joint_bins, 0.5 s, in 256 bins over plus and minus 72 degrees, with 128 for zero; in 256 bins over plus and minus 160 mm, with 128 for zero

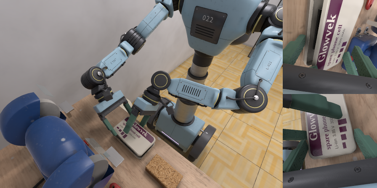R joints 62 4 -36 40 -104 79 -72, 606 -14 933, 1 72 -70, 100 -2 -1, 88. L joints 57 12 -69 86 -164 80 155, 589 25 927, 70 1 -71, 71 -1 70, 89. Torso joints 312. Camera 801 252 1448, -51 -46 -73, -68 74 1

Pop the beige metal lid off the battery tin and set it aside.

126 134 129 135 130 131 129 181 127 132 128 139 128 134 130 206 128
